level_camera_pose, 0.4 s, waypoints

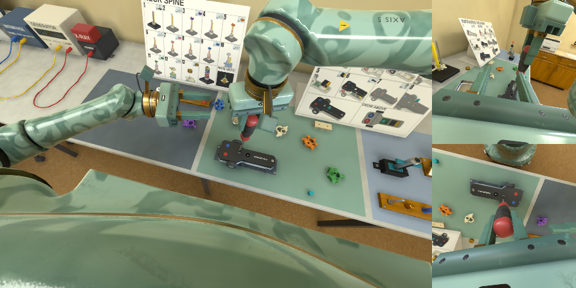R 81 342 224, -1 100 1, -99 -1 -17, 28. L -26 348 287, 100 7 2, 1 2 -100, 50. Base. Camera 1361, 0 90 45, 100 0 0
R520585306499600501401499483028 L493587322600507502501502400050 B500500500

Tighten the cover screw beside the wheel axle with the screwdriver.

R521585307498600499458498409000 L493587322600508502501502400050
